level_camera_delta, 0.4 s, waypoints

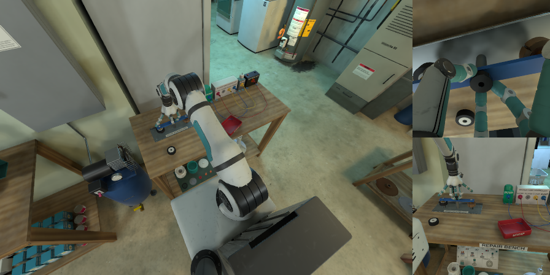R -234 814 691, 0 100 0, 78 0 -63, 29, tips 0 -23 147, 113 -36 129, 13 18 147, -13 18 147, -111 -36 131. Camera 1746, 0 83 55, 100 0 0

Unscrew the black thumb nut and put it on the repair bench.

R500500500500407500482t500518490i493502506m492488492r510486492l507503506
